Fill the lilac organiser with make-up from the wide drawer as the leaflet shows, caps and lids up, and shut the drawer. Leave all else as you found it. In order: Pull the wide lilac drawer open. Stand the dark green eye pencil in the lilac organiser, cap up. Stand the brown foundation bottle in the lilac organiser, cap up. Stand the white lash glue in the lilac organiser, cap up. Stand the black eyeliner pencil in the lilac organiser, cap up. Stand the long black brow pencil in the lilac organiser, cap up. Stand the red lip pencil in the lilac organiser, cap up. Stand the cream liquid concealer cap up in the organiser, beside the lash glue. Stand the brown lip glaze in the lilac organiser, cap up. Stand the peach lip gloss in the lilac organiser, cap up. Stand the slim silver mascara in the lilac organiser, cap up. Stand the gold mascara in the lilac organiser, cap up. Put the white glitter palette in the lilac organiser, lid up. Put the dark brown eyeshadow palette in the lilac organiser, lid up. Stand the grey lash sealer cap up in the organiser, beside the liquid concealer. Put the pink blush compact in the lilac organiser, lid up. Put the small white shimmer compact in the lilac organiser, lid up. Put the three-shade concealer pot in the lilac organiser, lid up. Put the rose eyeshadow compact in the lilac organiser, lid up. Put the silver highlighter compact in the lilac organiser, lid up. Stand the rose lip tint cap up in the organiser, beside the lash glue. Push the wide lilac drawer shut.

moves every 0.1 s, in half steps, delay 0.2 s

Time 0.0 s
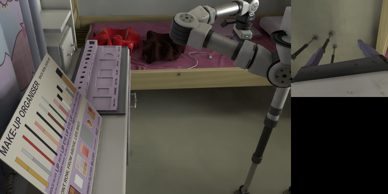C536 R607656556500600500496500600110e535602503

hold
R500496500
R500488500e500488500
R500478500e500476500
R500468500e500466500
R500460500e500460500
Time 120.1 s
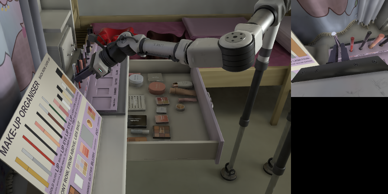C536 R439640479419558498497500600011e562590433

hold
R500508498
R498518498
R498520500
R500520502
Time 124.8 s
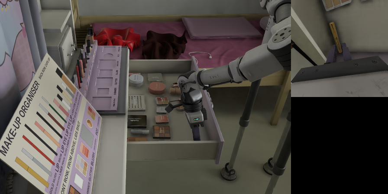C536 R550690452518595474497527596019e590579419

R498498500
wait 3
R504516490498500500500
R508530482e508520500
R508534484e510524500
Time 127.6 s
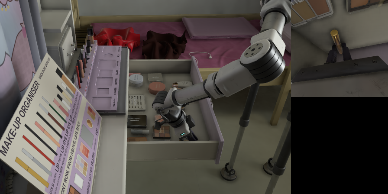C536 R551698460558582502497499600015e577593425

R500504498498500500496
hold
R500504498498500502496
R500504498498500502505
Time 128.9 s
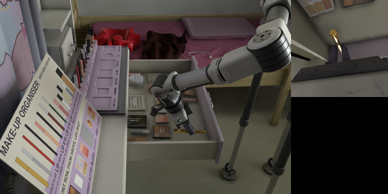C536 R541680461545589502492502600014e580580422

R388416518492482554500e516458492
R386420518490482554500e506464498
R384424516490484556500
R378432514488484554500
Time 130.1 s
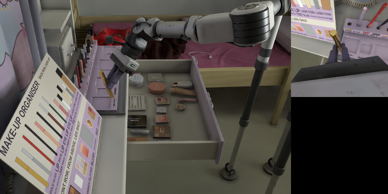C536 R461639469439572466452501588014e561570432

R422504500490494516500e456532538
R436516498
R450518496498500502500
R472514496
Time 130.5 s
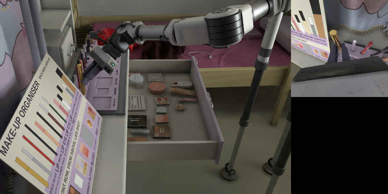C536 R443638470431559458447500585014e550576440

R492508498
hold
hold
hold
hold
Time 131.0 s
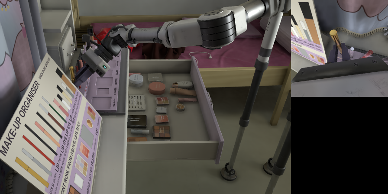C536 R439640469431558458448500585014e548577442

hold
R500502500
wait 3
R500510500500498500500
R500518500
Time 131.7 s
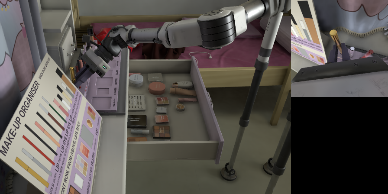C536 R439640469431558458448500585014e548578443

R500520502
R500520500
R502526500
R502536500
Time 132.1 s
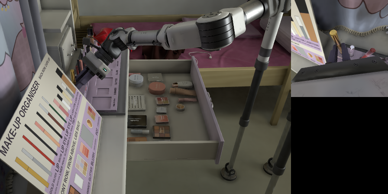C536 R439643470431558457447500585014e547580443

R502538500
R502532500
R502520500
hold
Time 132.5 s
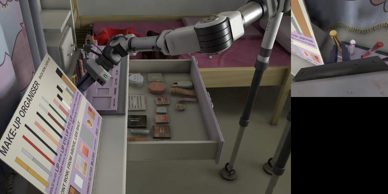C536 R439651470431558457447500585014e547584445

hold
R502504502500500500510
R502504502500500500506
R500504500502500498500
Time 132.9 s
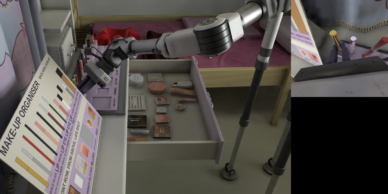C536 R439652469431558457447499585014e547585445

hold
R500500500
hold
hold
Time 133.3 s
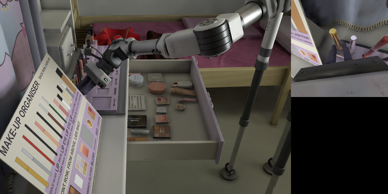C536 R439652470431558457447499585020e547585445

hold
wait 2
R510488506
R528470518
R552464518504494498500
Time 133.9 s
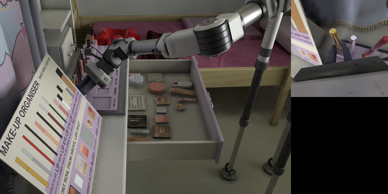C536 R440651470431559457447499585020e547584444

R574472508510486492500
R596492490518474486500e538494464
R618514470526462478500e552508456
R630528458532454474500e564518452
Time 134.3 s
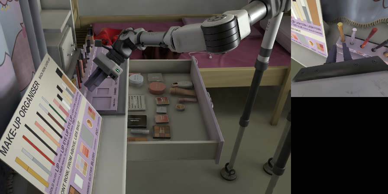C536 R456646472439565455439496579020e553580438

R634530456536452472500e574526452
R634532458536452472500
R634536460536450472500
R628544464536450476500
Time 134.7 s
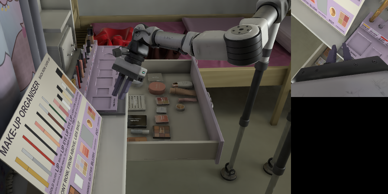C536 R484652463468585459415494552020e568585428

R618556470538452480500e598552472
R608570476542452484500e604566482
R598582482542452488500e610572492
R576590486536458494500e596570504
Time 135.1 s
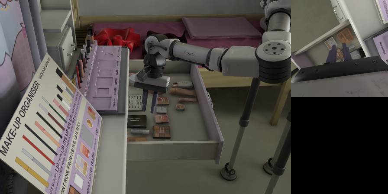C536 R510663456494598479402498518020e590595422

R548590490528468496500e566560512
R522584496518480496500e530548516
R500572498e502536516
R492548500
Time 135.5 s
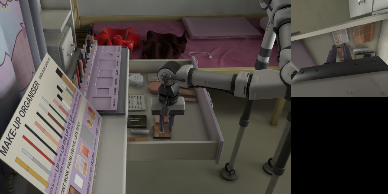C536 R521684454500600500400500492020e604608424

R496522500
hold
hold
hold
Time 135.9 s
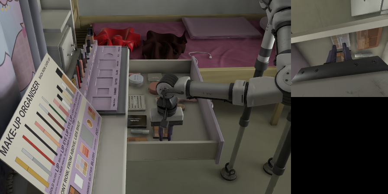C536 R520689454500600500400500492020e603611425

hold
hold
R498498500
hold
R500498500
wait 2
R500506500500500500540
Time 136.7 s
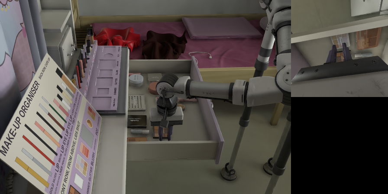C536 R520688454500600500400500492020e603611425

R498514500500500500540
R496516500500500500540
R496514500500500500540
R498514498500500502528
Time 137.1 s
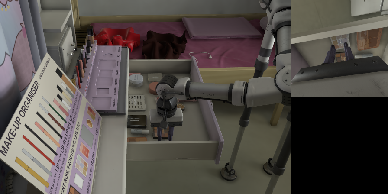C536 R519691453500600500400500492050e602612425

R500516498
R500516498500498500500
R498516500
R498518500
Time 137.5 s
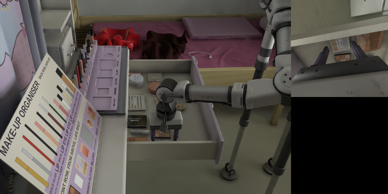C536 R519694453500600500400500492071e602613426

R498522500
R500524500
R500522500
R500514500
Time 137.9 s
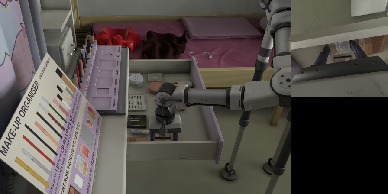C536 R518699453500600500400500491071e601615427

hold
hold
R500498500
R500492500e502502500
hold
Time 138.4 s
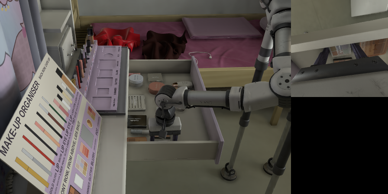C536 R518699453500600500400500491071e601615427

R500496502
hold
hold
R500500500500500500496
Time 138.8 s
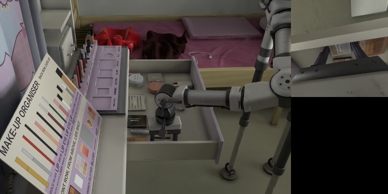C536 R518698453500600500400500491071e601615427

hold
R500500500500500500496
R500500500500500500496
hold
R500500500500500500496
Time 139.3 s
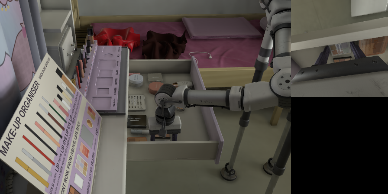C536 R518698453500600500400500491064e601615427

hold
R500500500500500500496
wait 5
R500472498
R500444500
R494424512
R486416532e484476490
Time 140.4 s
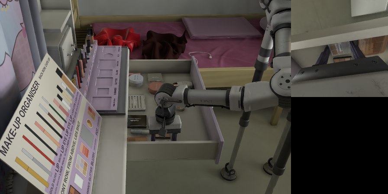C536 R518692453500600500400500491064e602613426

R474410558500502500500e462478496
R466408580e442478502
R462408588500502498500e428476506
R460412590502502498500e418476514
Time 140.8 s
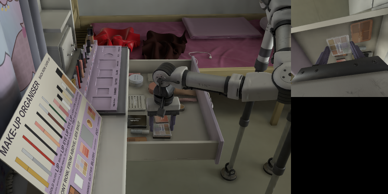C536 R515676462499600500400499492064e594607425

R450424590502504500500e410478522
R438438588e402480534
R422460586500502500500e394486548
R408480582
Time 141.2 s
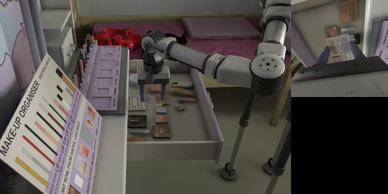C536 R505658482500600500400500495064e575602429

R400492582500502500500
R396496580500502502500
R400500576
R408504566500502502500
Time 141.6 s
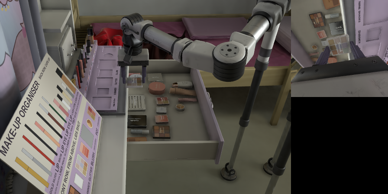C536 R485653500501600501400501496064e551599445

R424512542
R438522520
R450530504
R458530496
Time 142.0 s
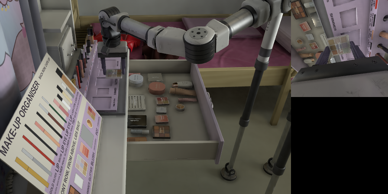C536 R467655513501600501400501497064e538596460

R476520494
R492508496
hold
R500500498
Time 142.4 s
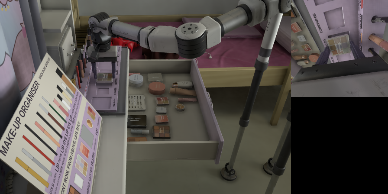C536 R459659513501600501400501497064e536597465

R500502498
R498508498500502502500
R496516498
R498520498
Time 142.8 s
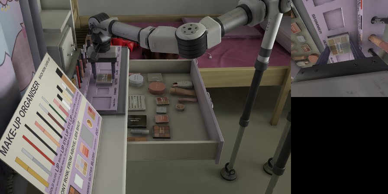C536 R459660513500600501400500497064e536597464

R498518500
R500510500
hold
R500502500500500502500
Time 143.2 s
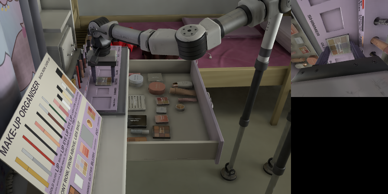C536 R459663513499600501400499497064e536598465

hold
hold
R500504500500500500510
R500504500500500500508
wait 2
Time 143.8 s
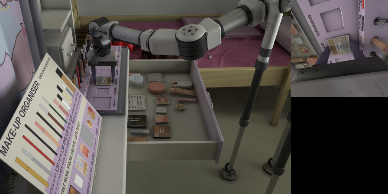C536 R459663513499600501400499497064e536598465

R500502500
hold
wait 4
R500496500
R504476500e502498494
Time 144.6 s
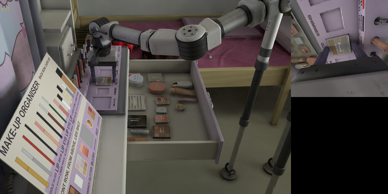C536 R459664513499600501400499497072e536598465

R514456498500504500500
R534460486500518500500
R554472470500536500500
R572488460500548498500
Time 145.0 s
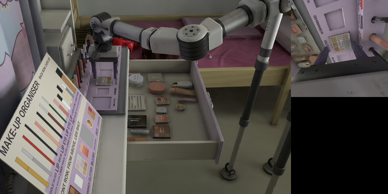C536 R462657511499600501400499503072e538597460

R582498454500556498500
R584502452500560498500
R586504452500560498500
R586504452500560498500e572502438
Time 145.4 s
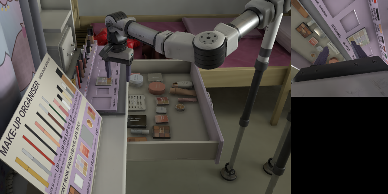C536 R479655502499600501409499542072e550596445

R584506450500560498500e574504444
R578516450500560498500
R574530450500560498500
R566546448500560498500
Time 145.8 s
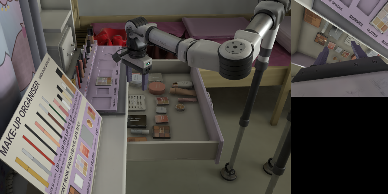C536 R499658490499600501441499581072e566597432

R560560448500560498500
R554574448500560498500e562510476
R548582452498556500500e554514484
R538584464498544500500e540518492
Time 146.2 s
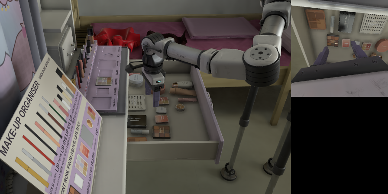C536 R511670480500600501477499597072e581597425

R530582476500528500500e524522500
R520572490500514500500e514526504
R512556496e508528508
R506532500e502516506
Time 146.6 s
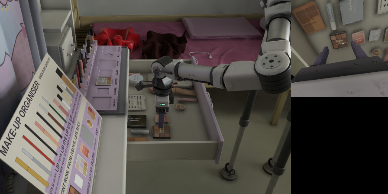C536 R517687474500600500501500600072e587602424

hold
hold
hold
R500506500500500500505
R500512500
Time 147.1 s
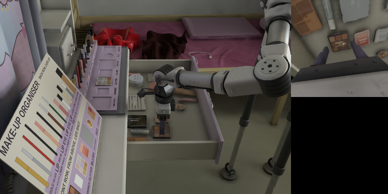C536 R518691474500600500501500600072e588604425

R500516502
R500518502500498500500
R500520500
R500522500
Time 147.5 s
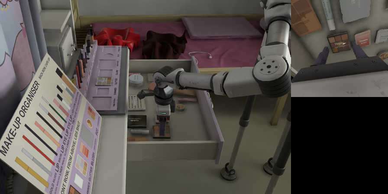C536 R518694475500600500500500600077e587605426

R500524500
R500522500
R500512500
R500504500
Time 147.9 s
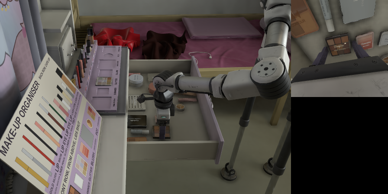C536 R518700474500600500500500600077e587607427

hold
hold
R500496500
R500490500
R500490500e502500500
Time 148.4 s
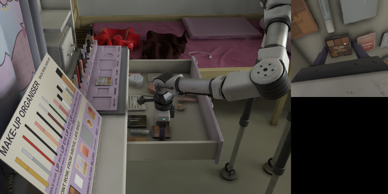C536 R518700474500600500500500600077e587607427

hold
hold
hold
R500500500500500500496
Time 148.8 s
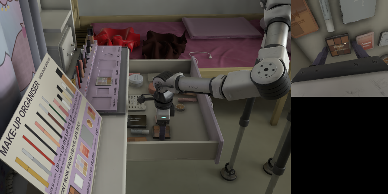C536 R518698474500600500500500600077e587607427

hold
R500500500500500500496
R500500500500500500496
hold
R500500500500500500496
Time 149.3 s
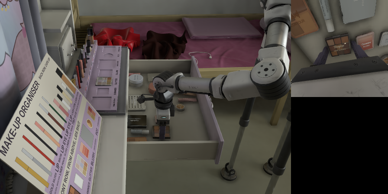C536 R518698475500600500500500600070e587607427

hold
R500500500500500500496
hold
R500500500500500500505
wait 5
R500470500
R498438500
R488412500e498460484
R478396502e490458488
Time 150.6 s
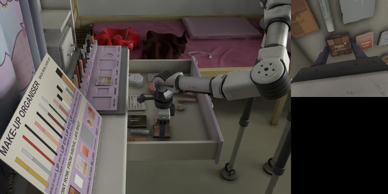C536 R518694474500600500500500600070e587604425

R466382504500498498500e476448490
R452376506e464440494
R434390506502498500500e450450506
R416412504e436460518
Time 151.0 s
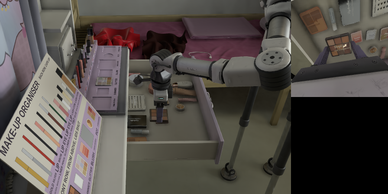C536 R512670475500600500499500600070e582593423

R396446504500498500500e420476532
R378472504e406486548
R370490504500498500500e406494558
R376498502
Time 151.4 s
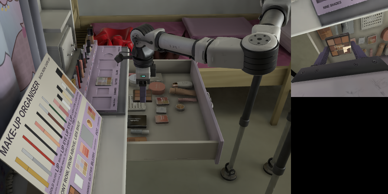C536 R489653476501600501498499600070e566587430

R400512500498498502500
R422522498
R440530496
R454532496
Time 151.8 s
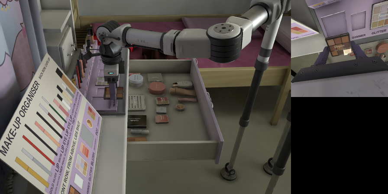C536 R468654477501600501497499600070e549586443

R476522496
R492510498
R500502498
hold
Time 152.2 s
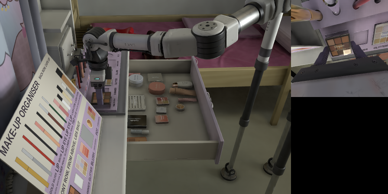C536 R460659477500600501497499600070e545588448

hold
hold
R498508500
R498518500500502502500
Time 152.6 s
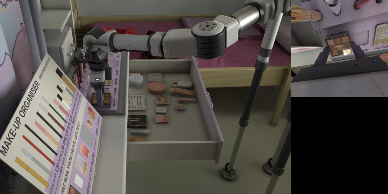C536 R460659477500600500497500600070e545588448

R498520502
R500518502
hold
hold
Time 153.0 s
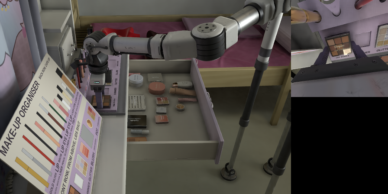C536 R460663477499600501498499600070e545590448

hold
R500502500
R500502500500500500510
R500502500500500500505
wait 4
